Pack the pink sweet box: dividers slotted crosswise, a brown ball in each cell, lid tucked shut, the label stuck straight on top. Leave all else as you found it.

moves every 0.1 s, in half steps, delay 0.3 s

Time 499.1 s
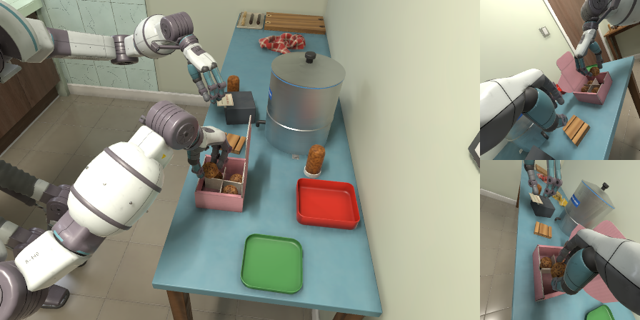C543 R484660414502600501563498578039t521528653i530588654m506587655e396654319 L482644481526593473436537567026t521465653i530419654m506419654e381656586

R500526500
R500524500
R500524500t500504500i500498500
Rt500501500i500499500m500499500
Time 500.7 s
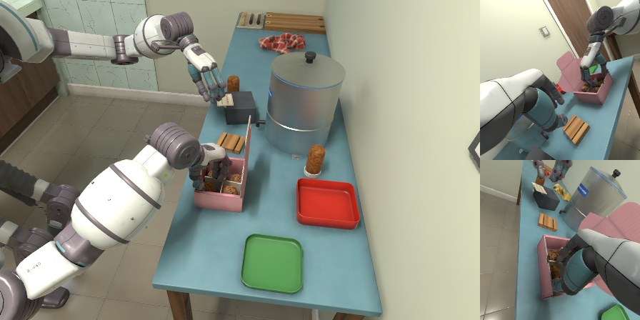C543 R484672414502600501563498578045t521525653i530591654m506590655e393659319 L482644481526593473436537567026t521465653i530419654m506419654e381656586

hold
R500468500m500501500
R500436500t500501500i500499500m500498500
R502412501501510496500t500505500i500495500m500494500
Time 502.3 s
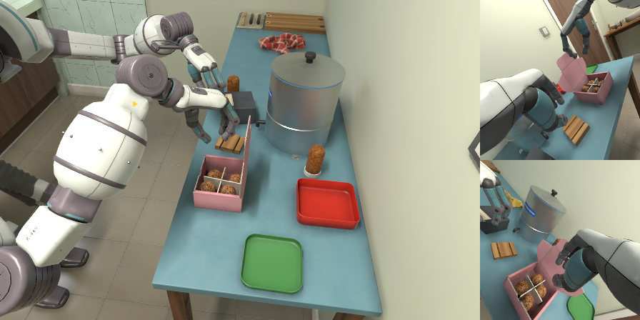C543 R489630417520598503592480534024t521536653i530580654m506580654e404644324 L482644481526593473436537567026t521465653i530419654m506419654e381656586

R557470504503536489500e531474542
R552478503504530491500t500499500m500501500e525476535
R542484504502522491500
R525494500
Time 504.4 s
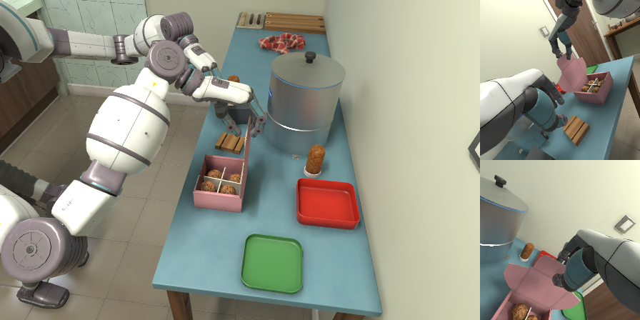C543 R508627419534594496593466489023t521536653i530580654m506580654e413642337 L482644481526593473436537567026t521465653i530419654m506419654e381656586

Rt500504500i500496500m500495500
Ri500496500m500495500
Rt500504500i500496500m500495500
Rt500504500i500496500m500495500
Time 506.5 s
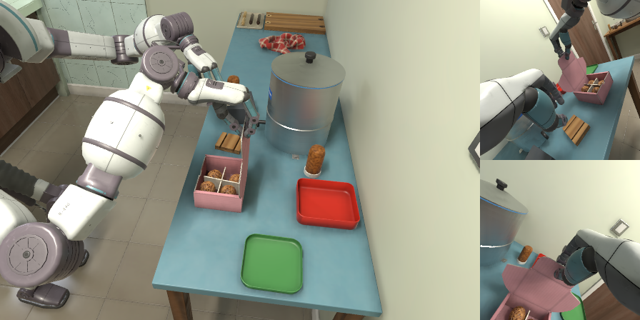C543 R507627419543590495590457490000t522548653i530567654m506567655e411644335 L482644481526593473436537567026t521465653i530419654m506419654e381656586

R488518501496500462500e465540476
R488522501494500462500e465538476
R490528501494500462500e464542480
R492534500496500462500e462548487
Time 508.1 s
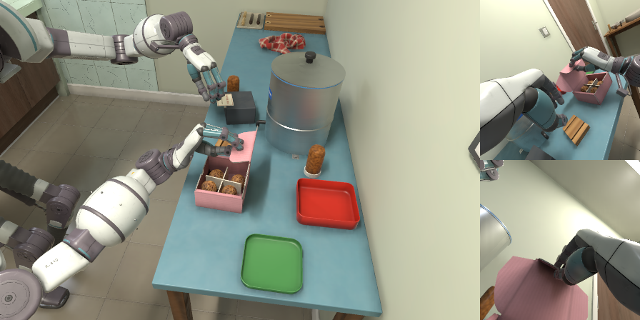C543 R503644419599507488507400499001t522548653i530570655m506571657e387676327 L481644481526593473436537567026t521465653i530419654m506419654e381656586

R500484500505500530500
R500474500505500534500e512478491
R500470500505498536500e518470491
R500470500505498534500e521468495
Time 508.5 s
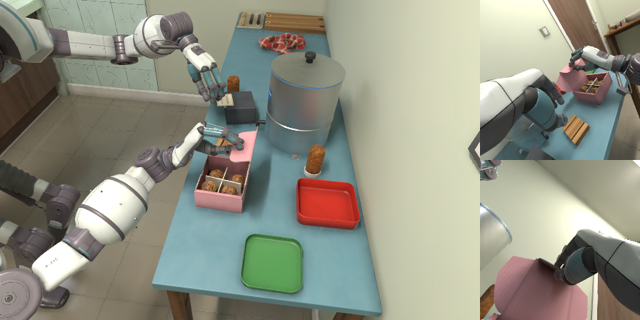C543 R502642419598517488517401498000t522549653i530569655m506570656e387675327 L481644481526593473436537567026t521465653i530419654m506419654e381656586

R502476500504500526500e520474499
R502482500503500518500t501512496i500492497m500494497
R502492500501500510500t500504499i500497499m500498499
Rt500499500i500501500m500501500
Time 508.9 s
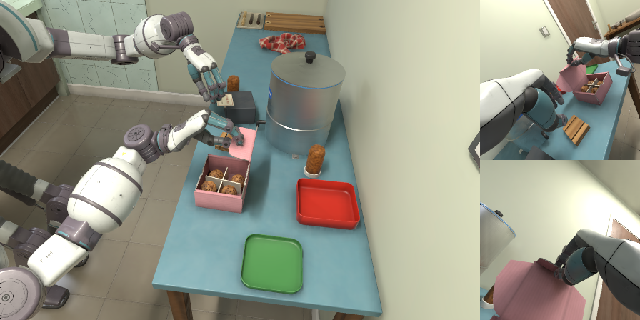C543 R502636419592538489538408495000t522549653i530568655m506568656e391669325 L482644481526593473436537567026t521465653i530419654m506419654e381656586

R500500500
Rt500499500i500501500m500501500
Rt500499500m500501500
Rt500496500i500503500m500503500
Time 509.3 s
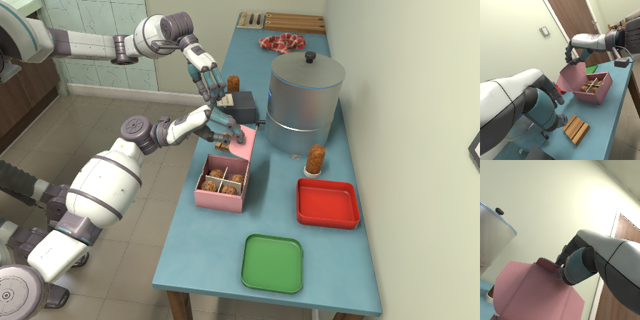C543 R502635419590542489542409495001t522548653i530570655m506570656e392667325 L482644481526593473436537567026t521465653i530419654m506419654e381656586

Rt500493500i500507499m500509499
Rt500491500i500509500
Rm500506499
Ri500502500
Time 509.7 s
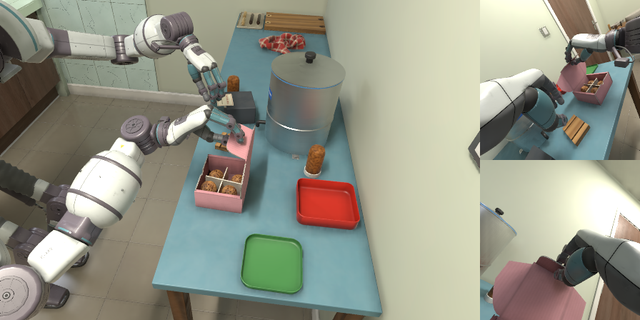C543 R502635419590542489542409495005t522546653i530572655m506572656e392667325 L482644481526593473436537567026t521465653i530419654m506419654e381656586

Rm500500499
hold
hold
hold
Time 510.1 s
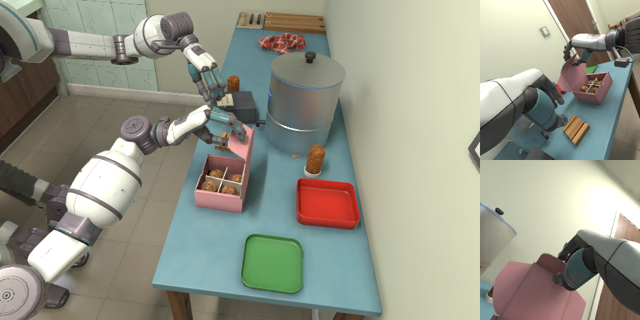C543 R502635419590542489542409495020t522538653i530578654m506579654e392667325 L482644481526593473436537567026t521465653i530419654m506419654e381656586

R473488501502500501500 L507500494493496504500t500498500m500501500
R446474499505500503500t500499500i500501500m500501500 L515500488486490510500m499500500
R441468480515496509500e482494470 L525500483481484513500t501494499i499502500m500501500
R452472459524492514500e471484452 L528498480475480517500t500499500m500501500
R467478444530490519500e463484445 L531498476473480517500t500498500i500501500
R479486441532490521500e459486446 L531498476473480517500t500496499i500502499m500502499
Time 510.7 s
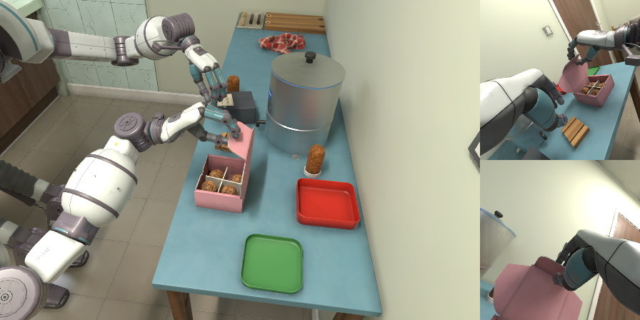C543 R496633419590543490543410494020t522538653i530578654m506579654e391668325 L483644480523592469433538563025t521464653i530419654m506419654e382658584

R491494440532492519500e458486449 L529500476473480517500t500502500i500501500m500501500
R499498440532492519500e456484449 L529500478473478517500
R506504443532490519500e455484452 L529500478471478518500t500504501i500499501
R510508442532490519500e455484454 L529500476471480518500
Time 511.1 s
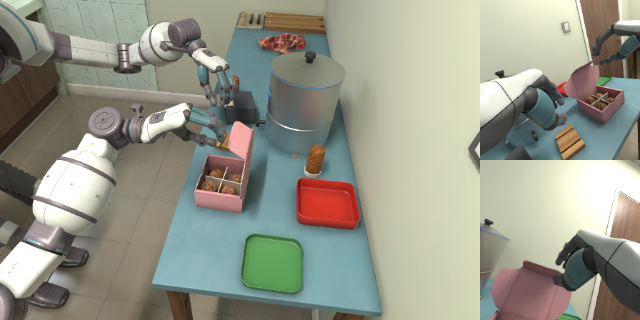C543 R488629408583556508556420478022t522537653i530579654m506579654e382664311 L490643474517587453418539543019t522460653i530421654m506421654e386665576

R517514444532490519500e458484457 L531500478473480517500
R522518447532490521500e461484462 L529502476473480517500
R524520450532492519500e465486468 L529502476473478517500
R525522452532492519500 L529502476473478517500
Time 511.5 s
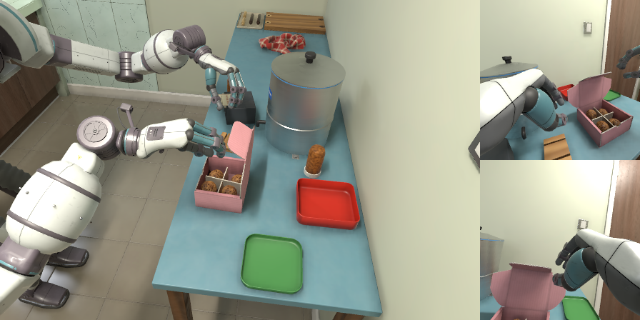C543 R489630398574562525567434466022t522537653i530579654m506579654e375662303 L495643469514579440409534524023t521464653i530421655m506421654e388670571

R526524458532490519500 L529500476474478519500
R527524462534490518500 L529502476474480519500
R525526467532490519500 L527502477473480517500
R522524472532490519500 L525502477475480515500
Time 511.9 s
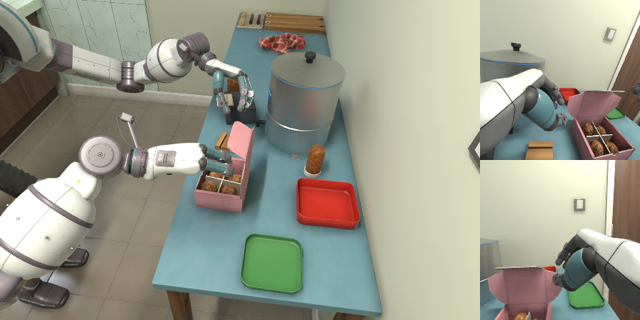C543 R493634389563564545578453458022t522537653i530579654m506579654e367658296 L502643464514567427403525504023t521464653i530420655m506421654e391677562

R517520479532492519500 L520500482481484513500
R514520482532492519500 L515500488488488509500
R510516489524492514500e494490491 L507500494495494503500
R506510492517494510500e496490493 L501500498498498500500
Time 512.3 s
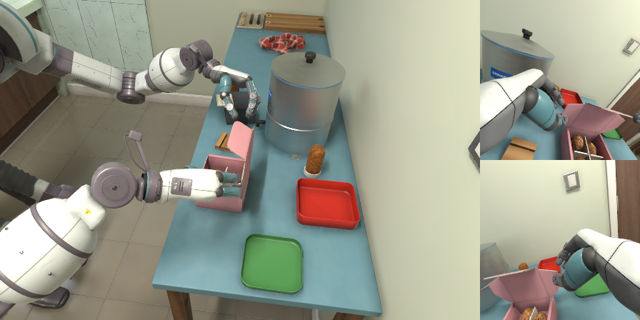C543 R498639383549559564586476456022t522537653i530579654m506579654e363657293 L508642458517554418402510486023t521464653i530420655m506421654e393683552

R503504497510498506500
hold
hold
hold
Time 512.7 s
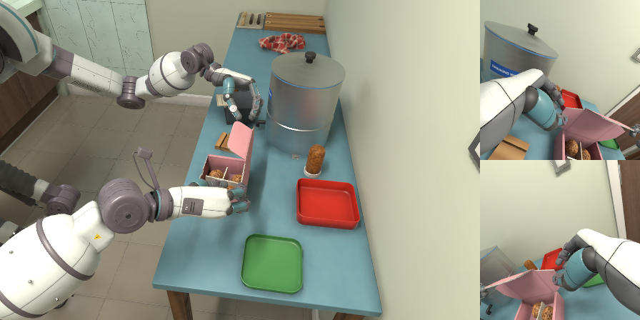C543 R500642380539550577590494458022t522537653i530579654m506579654e362655292 L510642456519550416402505480023t521464653i530420655m506421654e394685548

R505508513500504500500 L512506482500504500500
R513514526500508500500 L522512465500508500500
R516520531 L523518461
R515518527500504500500 L516518465500504500500
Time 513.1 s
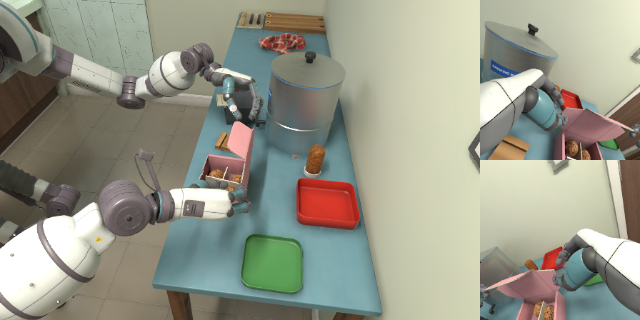C543 R500642380539550578590495457022t522537653i530579654m506579654e362655292 L510642456519550416402505481023t521464653i530420655m506421654e394685548

R513516526 L508516467
R512514522 L505514472
R507510513 L502512483
hold
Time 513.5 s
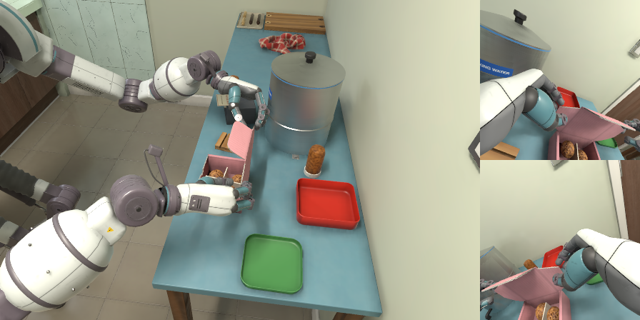C543 R504646387542549576589495454022t522537653i530579654m506579654e367661298 L514646447515550415401505485023t521464653i530420655m506421654e398686542

hold
Rt500501500i500499500m500499500 Lt500497500i500502500m500501500
Rt500505500i500496500m500495500 Lt500494500i500505500m500504500
Li500505500
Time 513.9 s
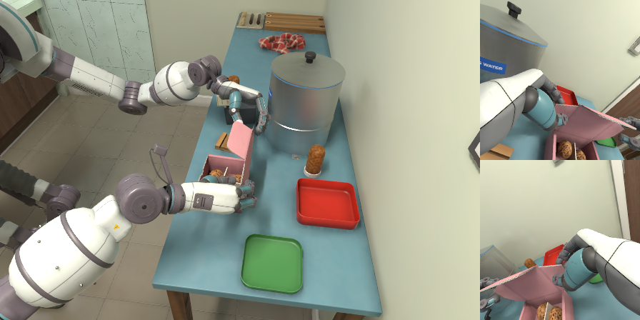C543 R505648389542549576589495454022t522537653i530579654m506579654e368662299 L514648445515550415401505485023t521464653i530420655m506421654e398687540

Ri500496500m500495500 Lt500495500i500506500m500504500
Rt500504500i500496500m500495500 Lt500495500i500506500m500505500
Rt500504500i500496500m500495500 Lt500495500i500506500
Ri500496500m500495500 Lt500495500i500506500m500505500
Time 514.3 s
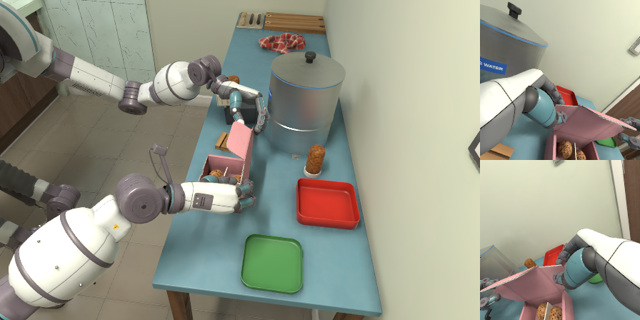C543 R505648389542549576589495454013t522541653i530575654m506575654e368662299 L514648445516550415401505485013t522458653i530426655m506425654e398687540

Rt500504500i500496500m500495500 Lt500495500i500506500m500505500
Rt499504500i500496500m500499500 Lt500495500m499500500
Rt499499500i500495500 Lt501490496i500506497m500502498
Ri500495500m500501499 Lt502480492i500512494m501506497
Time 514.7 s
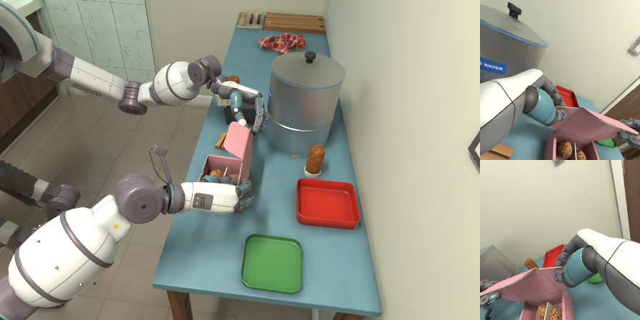C543 R505648389542549576589495454005t522545653i530571655m506570655e368662299 L514648445516550415401505485002t522453654i530432655m506429655e398687540

Rt500505499i500498499m500496499 Lt503473487i499518491m501510495
Rt502517495i499493496m500493497 Lt503475489
Rt503527490i499487493m501490496 Lt503475489i499518492
R500500500t503527489i499484493m501490495
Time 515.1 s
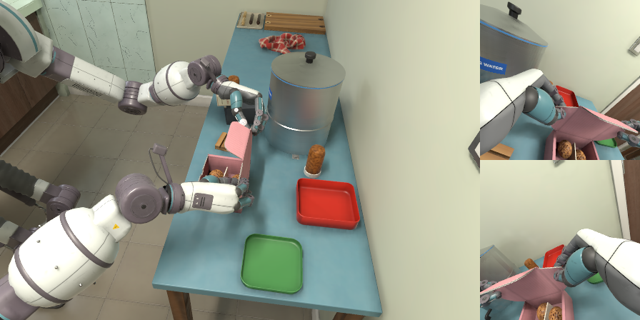C543 R505648389542549576589495454002t521545653i530566655m506570654e368662299 L514648445515550415401505485000t522450653i530434654m506430654e398687540

hold
hold
hold
R482502509498514500500 L494500501500496500500
R465502515498528500500e492536518 L488500503500492500500
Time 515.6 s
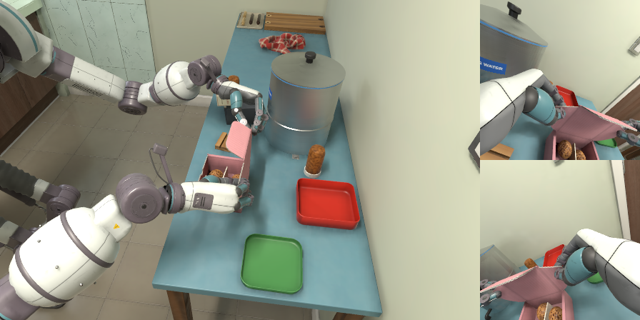C543 R505648389542549576589495454000t521549653i530566654m506568654e368663299 L514648445515550415401505485000t522450652i531434654m506430654e398687540

R463502518500536500500e498546532 L486498502500490500500
R476502519500538500500e511546543 L492498500500488500500
R484502519500536500500 L498502499500490500500
R487502520500536500500 L497502497500490500500
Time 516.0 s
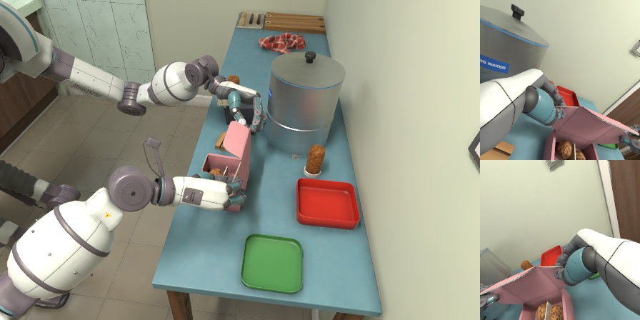C543 R500648391554550568580495440000t521549653i530566654m506568654e367669303 L513647446519550416402505480000t522450652i531434654m506430654e397688540

R485502522500536500500 L495500495498490500500
R486502524500536500500 L495500495498490500500
R488502526498536500500e546528567 L495500495500490500500
R490502527499536502500e549522570 L495500495500490498500
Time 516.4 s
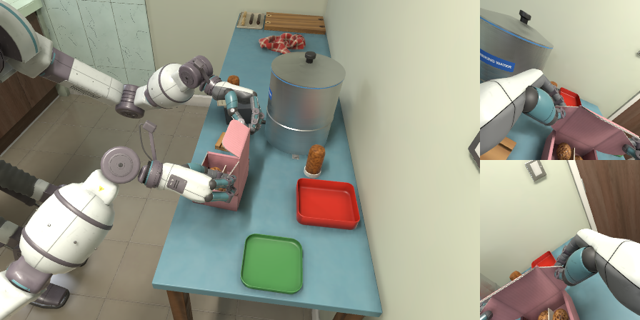C543 R497648393570549552562495422000t521549653i530566654m506568654e371677313 L512648446526550417404505473000t522450652i531434654m506430654e395690538

R493502529500538502500e550518576 L497500495500490500500
R495502530500538500500e551514578 L496500493500490500500
R497504530498536500500 L496500493500490500500
R497502530498536500500 L494502493500490500500
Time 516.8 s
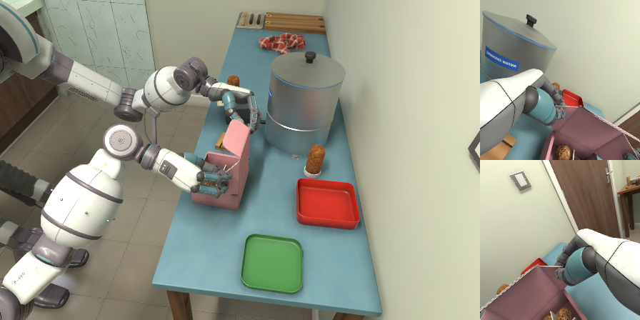C543 R495648396580550535542495410000t521549653i530566654m506568654e378682323 L512648446532550419406505466000t522450652i531434654m506430654e394692536

R499502529499536502500 L494500493500490500500
R501502529500532502500e540508585 L497500495500492500500e498506490
R501502520500520500500e523508558 Le499504494
R502504510498508500500 L499500496500498500500
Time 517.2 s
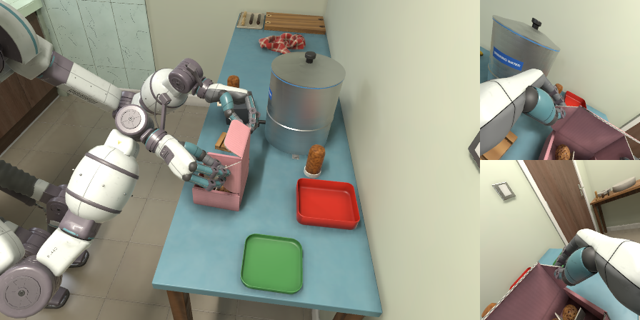C543 R494648400586549509514495401000t522549653i530566654m506566653e390685343 L511648446538550423409505459000t522450652i531434654m506430654e393695532

L499500494
hold
Rt501522492i499486494m500494498
R502502508500488502500t500509497i500494498m500498499 L497504497500490500500
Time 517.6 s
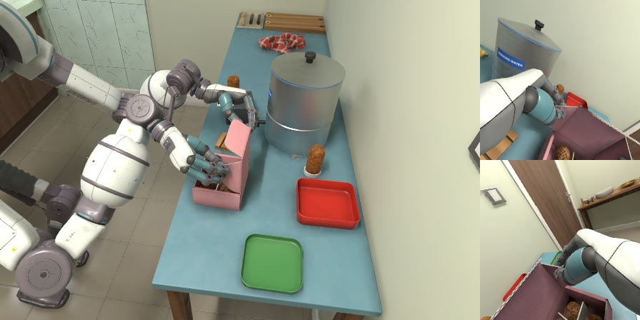C543 R494648402587549501504495400000t522549653i530566654m506566653e392686351 L511647446540550423410505456000t522450652i531434654m506430654e393695531

R501504510500476502500t500499500i501500500m500501500 L491504496500478500500
R501504506500468500500i501500500 L485502491500468500500e492524451
R502502501500464500500t500501500i500498500m500499500 L485500489500464500500
R503502497500462500500t499502499i499498499m501500500e465496437 L486502487500464500500
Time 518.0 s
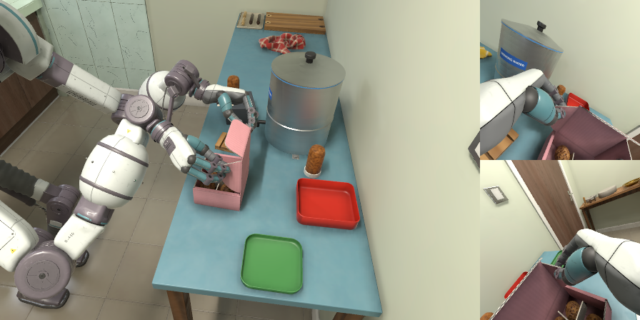C543 R494648403587550505509495401000t522548653i529567654m506566654e392686350 L511648446544550425412505452000t522450652i531434654m506430654e393696530

R503502497500462500500t499501499i499498499m500501500 L486502487500464500500
R503502495500462500500t499498499i500501498m500505500 L486502485500462500500
R500502494500462500500t499500499i500498498m499502500e460486432 L485502481500462500500e511502446
R498502492502462500500t499498499i500501498m500504500 L484502479500464500500e524486471
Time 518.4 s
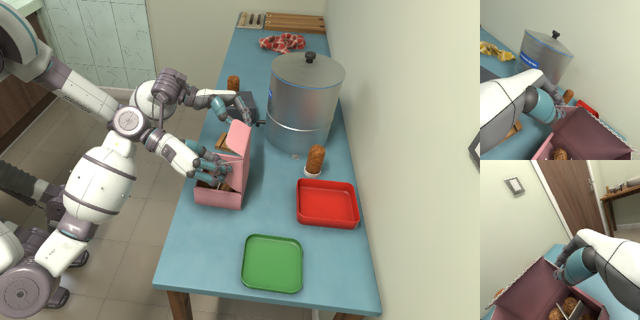C543 R494648404583550526533495406002t523546653i530571655m507566653e386686340 L508648446561550438427505432000t522450652i531434654m506430654e391701519

R499500494502462500500t499494500i500504499m500507501 L485500481500466502500e532478481
R498500492500462500500t498489499i500508499m500511501 L487500481500466502500e530482463
R496500491500460500500t498487500i500510500m500511501 L488502478500464502500e524488440
R496500491502462500500t499493501i500509500 L490502476502466501500
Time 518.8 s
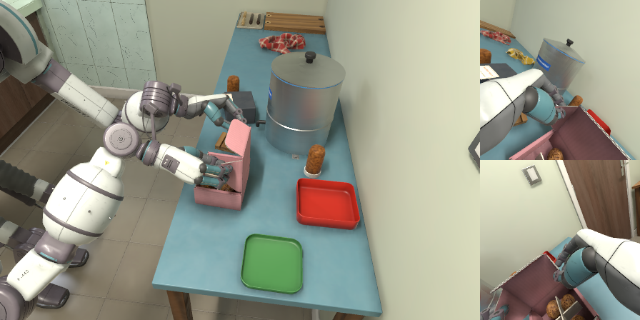C543 R494648404573550548557495418009t522543653i530574654m506570653e378684326 L505648444575550456447505415000t522450652i531434654m506430654e393702509

R498500492502464500500t500498501i500506500m500504500 L489502474502470500500
R499500496500468500500 L492502477500474500500
R497498497500470500500i500499500 L495502479500478502500t504476490i498520491e504496435
R498500499502478500500i501497500 L496502478500484502500e500496444
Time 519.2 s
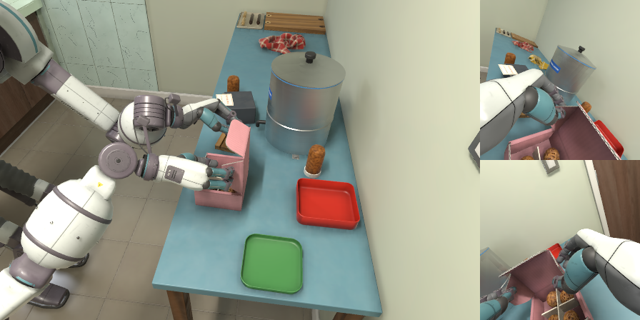C543 R493648403557550565577495437033t521531653i529587654m506582654e370678313 L503648441583550476470505405000t522450652i531433654m506431653e398699499

R498500500502484500500i501495500 L496502478500488500500
R499500504500490500500i501494500 L498502484500492500500
R500500506500494500500i501494500 L499502488500494502500t504475490i502519492m501505498
R499500504500496500500i500494500
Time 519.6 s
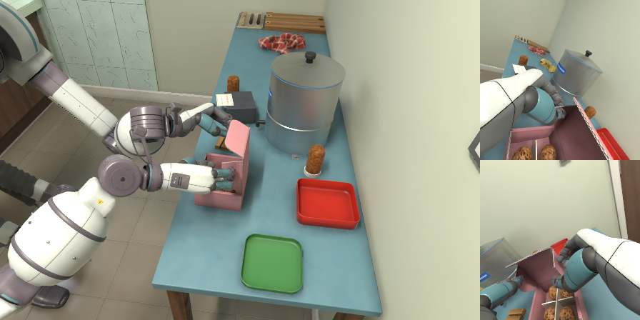C543 R491648403543549575588495453033t521532653i530588654m506583654e366670304 L502648437586549489485505401000t522450652i527433654m506432653e399698485

L500502492
Li497520491
Ri500499501
L500502498t501476490i497519492
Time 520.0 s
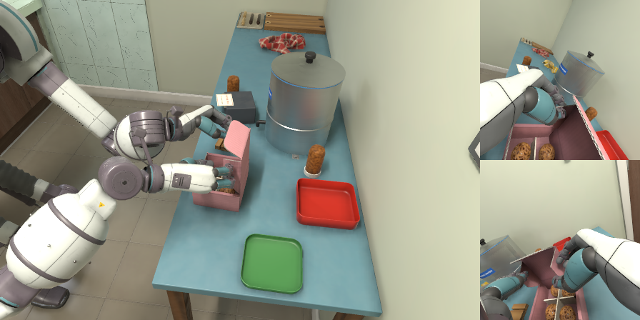C543 R491648403541549577589495456030t521532653i530582654m506583654e366669303 L502648436586550492488505401000t524450653i533433655m507432653e399697483

R490506502 L490508501500502494500t501481493i499515494m500503499
R476514504499500496500i501501500 L476518502498502486500t501485494i500513495m500502499
R468520506i501502500e473512490 L468524504497502482500t500488495i498512495
R469520508499500496500e473512492 L469526502496504483500t500489496i500511496m499501499
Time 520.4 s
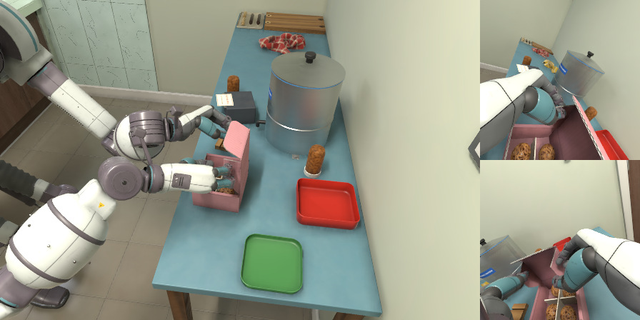C543 R491648404541549577589495456029t521532653i530581655m506583654e366669303 L502648436587549492488505401000t523450653i530433655m507432653e399697483

R475522506499500496500i500502500e474512494 L474528503497504482500t500490496i499510496
R476524504499500494500i500502500 L474530503497502482500t500491497i500509497m500501500
R476526502 L476534502497502482500e463526540
R477526500499498496500 L478534504497504482500t500492498
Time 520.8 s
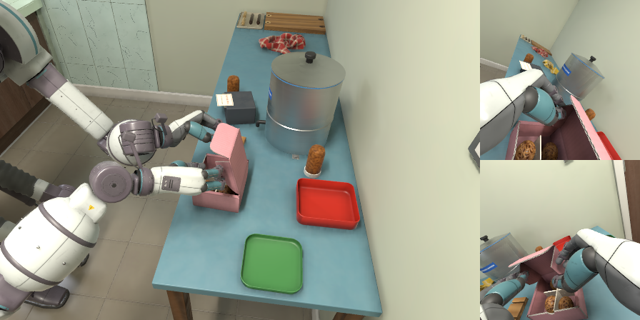C543 R484652405543549576589491455030t521532653i530582655m506583654e359672301 L495652437593536489487504401000t523451653i530433655m506431653e390705490

R481526499499498496500i499502500 L481534505498504484500t499492498
R483524498499500496500i499503500m500501500 L483534504498502484500
R481502484t500496500i499507500m500505500 L486534503496502484500m500501499
R481476466t500494500i500510500m500507500 L490532502498502486500t499492497
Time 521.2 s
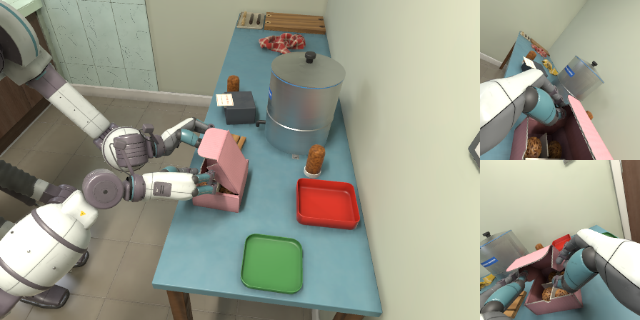C543 R479658405544548576589488456030t521532653i530583655m506583654e353675300 L490657438596523487486504401000t523451653i530432655m506431654e383710498

R496466462501498512500i500509500 L492526500499502490500e483508523
R520474472501496529500i501503500 L496520499499502494500e490504519
R537482482499494537500i501499500 L500514500499502496500
R542486487497494538500i500497500 L500510500
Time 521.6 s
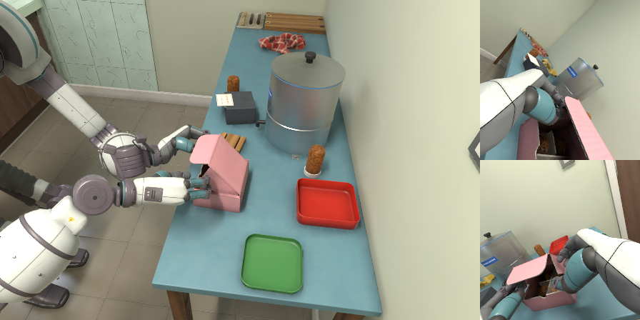C543 R476655399543549576589490456043t521527653i529592654m506589654e349671295 L487662439598512485485504401000t523452653i530433655m506431654e377712503

R543488491497494538500e572448506
R546490492499494537500e574454516 L502506500
R548492500499494537500e577462528
R550494508499494535500
